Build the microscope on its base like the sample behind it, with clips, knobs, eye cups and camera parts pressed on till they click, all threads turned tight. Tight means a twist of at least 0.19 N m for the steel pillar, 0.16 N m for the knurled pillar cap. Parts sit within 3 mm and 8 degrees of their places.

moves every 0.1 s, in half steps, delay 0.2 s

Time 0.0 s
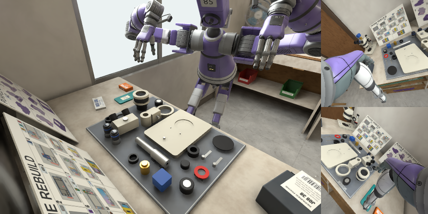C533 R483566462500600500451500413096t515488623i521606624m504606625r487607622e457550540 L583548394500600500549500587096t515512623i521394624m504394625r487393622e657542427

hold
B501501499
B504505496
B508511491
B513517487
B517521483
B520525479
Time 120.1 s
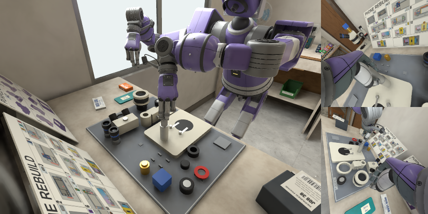C533 R470572452500600501489500401004t515537625i524556625m506557625r490540566e491567530 L501589374500600500496500600018t515469624i524436625m506435625r490459564e568538368

Lr500500497
L501498498500524500500i498509498e515474489
L501498498500558500500r500499497
L503498499502584501500
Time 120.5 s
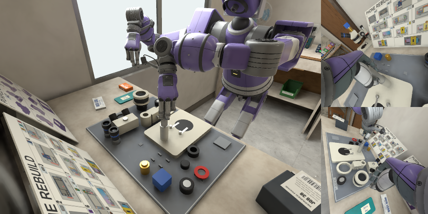C533 R470572452500600500489500401004t515537625i524556625m506557625r490540566e491567531 L501589374500600499503501600017t516469624i524437624m506437624r490460561e569536367

L501498498503602499500
L500500500500610500500t500482494r500499497
L500500500500610500500e580506454
L500498500500608500500
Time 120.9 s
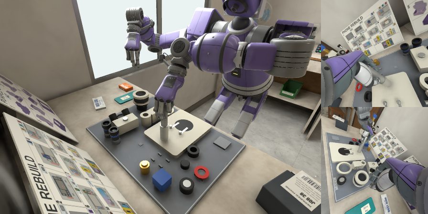C533 R470571452500600500489500401004t515537625i524556625m506557625r490540566e491567531 L501589374500600500567500575017t517469624i524437625m506437624r490458558e584535356

L500498500502602501500
L500498500502596501500
L500498500501592503500
L498498499501590503500
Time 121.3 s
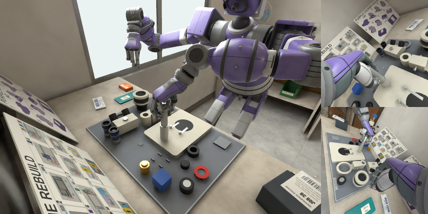C533 R470571452500600500489500401004t515537625i524556625m506557625r490540566e491567531 L501589374501600500600499508017t516469624i524437625m505437624r490458556e596538351

L497498501500590500500
L497498501500592500500t499482494m501507498r500499500e457550517
L497498501500596500500
L499498502500604500500
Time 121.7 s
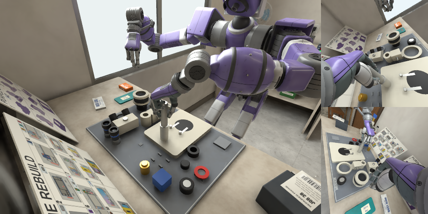C533 R470571452500600500489500401004t515537625i524556625m506557625r490540566e491567531 L501589374500600500582500443017t516469624i524438625m506437624r490458556e592547352

L499498502500602500500t499490497i499504498m500503498
L499498504500592500500t500501500i500501500m499500500r500501500
Li500499500m499499500
L501498503498484499500t499501500i500499500m500498500
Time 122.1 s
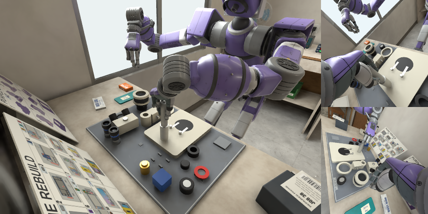C533 R470571452500600501489501401004t515537625i524556625m506557625r490540566e491567530 L501589374499600501524501403018t517470624i524437625m506437625r490457556e574549363

L502500501496430499500t498500500i500497500m500497500e573506447
L503500499499404497500t499501500i500497500m500497500
L502500501501396498500t500502499i500497500m500497500
L501502503500398500500
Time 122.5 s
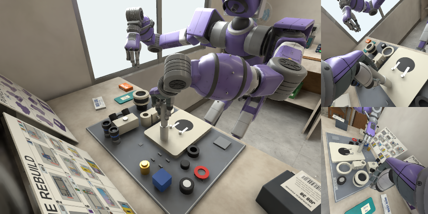C533 R470571452500600500489500401004t515537625i524556625m506557625r490540566e491567531 L501589374500600499558499419024t516473624i524435625m506434625r490458556e584549356

L502500501499402502500t500502500i500498500r500501504e553470476
L500500500501406503500t499501500i500498500m500499500r500501505
L500500500502408501500t499501501r500500507e508498497
L499500502500400500500m500499500r500501506e487522506
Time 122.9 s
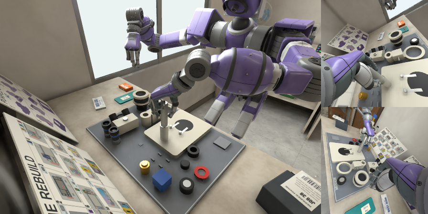C533 R470571452500600500489500401004t515537625i524556625m506557625r490540566e491567530 L501589374500600499598500479028t516475624i524432625m506432625r490459559e596545350

L500500500500392500500
L498498499499390502500r500501502
L498500499500388500500t500498500m500501501r500500501
L498500499500390500500t500494500i500504501m500504501e420492544
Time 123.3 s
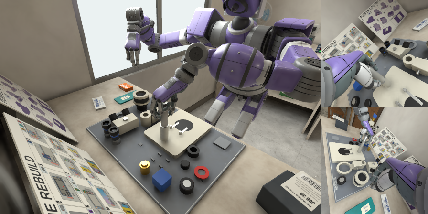C533 R470571452500600501489500401004t515537625i524556625m506557625r490540566e491567531 L501589374500600500584500554030t515476625i524431625m506431625r490460565e590547353

L500500500499390497500e417484553
L502500501499400497500t500495500i500505500m500505500e421464557
L501500503499416497500t500497499i499502499m500502499e438448553
L500498500499470497500t501490497i499504499m500505498r500500498e477438525
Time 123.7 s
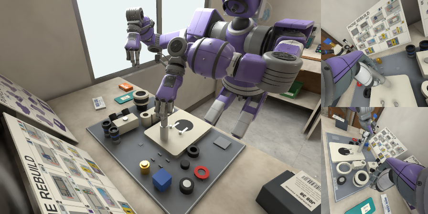C533 R470571452500600501489500401004t515537625i524556625m506557625r490540566e491567530 L501589374499600501521500598021t515471625i524435626m506435626r490460566e573543363

L500498500498538499500t502483494i499507497m500508496r500500497e526452484
L503498499500582500500t502481494i499509497m500510496
L501500498503600499500t501481493i499509497m500511496r500500497
L501498498500610500500m500510496r500500497
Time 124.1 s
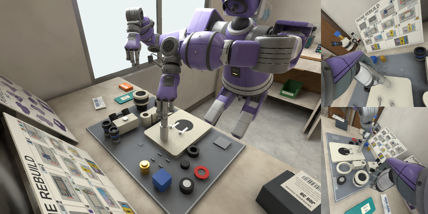C533 R470571452500600500489500401004t515537625i524556625m506557625r490540566e491567531 L501589374500600500534500594017t517468624i524437625m506436625r490460563e576534362

L500498500500610500500
L500498500500606500500t499481493r500499497
L500498500502600501500e553516476
L498498499502596501500
